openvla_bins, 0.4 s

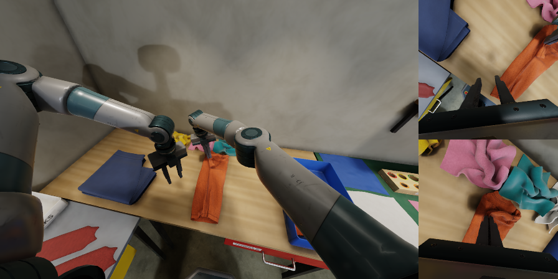R -1 96 832, 22 76 61, 97 -22 -7, 2. L -150 164 603, 0 75 66, 82 -38 44, 40. Base. Camera 675, 0 -76 -65

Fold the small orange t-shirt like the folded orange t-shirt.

140 135 115 129 126 130 2 128 128 128 128 128 128 80 128 128 128
